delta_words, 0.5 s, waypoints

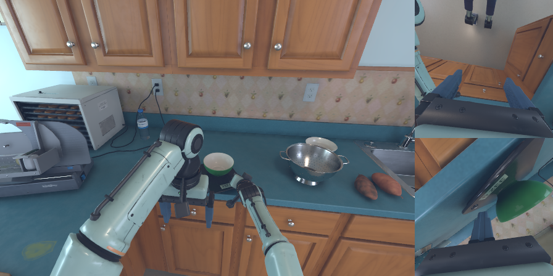R 141 580 666, -3 42 91, -87 -45 18, 0. L -48 399 312, 0 100 0, -99 0 14, 94. Camera 633, 0 49 87, 100 0 0

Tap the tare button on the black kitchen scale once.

R left 1 up 16 near 13 tipaway 0 L right 0
